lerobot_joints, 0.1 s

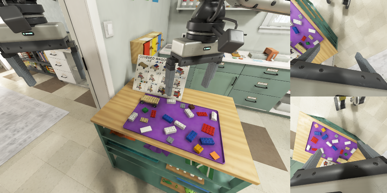R joints 134 57 -106 119 -59 98 -120, 336 -223 396, 0 0 -100, 0 100 0, 110. L joints 124 26 -101 84 -61 97 -123, 453 110 422, 0 0 -100, 0 100 0, 110. Torso joints 461. Base. Head -18 38. Camera 122 -27 567, 75 -25 -61, -32 -95 0
{"right_j1.pos": 134.3, "right_j2.pos": 57.1, "right_j3.pos": -106.0, "right_j4.pos": 118.7, "right_j5.pos": -59.0, "right_j6.pos": 98.1, "right_j7.pos": -119.6, "right_grip.pos": 100, "left_j1.pos": 123.7, "left_j2.pos": 26.4, "left_j3.pos": -101.3, "left_j4.pos": 84.0, "left_j5.pos": -60.6, "left_j6.pos": 97.4, "left_j7.pos": -123.4, "left_grip.pos": 100, "t1.pos": 460.6, "forward.pos": 0.0, "left.pos": 0.0, "turn_left.pos": 0.0, "pan.pos": -18.4, "tilt.pos": 37.8}

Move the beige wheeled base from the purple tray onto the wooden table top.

{"right_j1.pos": 134.4, "right_j2.pos": 57.4, "right_j3.pos": -105.9, "right_j4.pos": 118.8, "right_j5.pos": -59.1, "right_j6.pos": 98.1, "right_j7.pos": -119.7, "right_grip.pos": 100, "left_j1.pos": 123.8, "left_j2.pos": 26.2, "left_j3.pos": -101.3, "left_j4.pos": 83.9, "left_j5.pos": -60.6, "left_j6.pos": 97.5, "left_j7.pos": -123.4, "left_grip.pos": 100, "t1.pos": 460.6, "forward.pos": 0.0, "left.pos": 0.0, "turn_left.pos": 3.1, "pan.pos": -18.4, "tilt.pos": 37.8}
